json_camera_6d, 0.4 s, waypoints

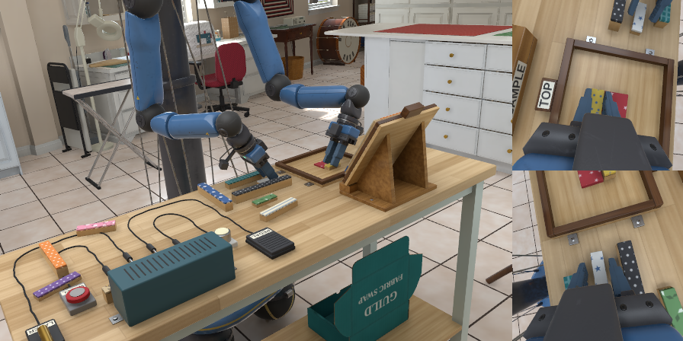R 39 12 1488, 52 65 55, 51 28 -81, 41. L 241 -30 1534, -37 93 4, -57 -26 78, 23. Camera 585, -8 -93 -36
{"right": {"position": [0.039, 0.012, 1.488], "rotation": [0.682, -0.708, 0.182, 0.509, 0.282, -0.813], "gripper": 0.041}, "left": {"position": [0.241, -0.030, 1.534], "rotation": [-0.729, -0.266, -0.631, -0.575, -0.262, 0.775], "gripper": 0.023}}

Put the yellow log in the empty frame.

{"right": {"position": [0.041, 0.015, 1.490], "rotation": [0.680, -0.710, 0.184, 0.512, 0.280, -0.812], "gripper": 0.041}, "left": {"position": [0.240, -0.029, 1.536], "rotation": [-0.729, -0.266, -0.631, -0.575, -0.261, 0.775], "gripper": 0.001}}
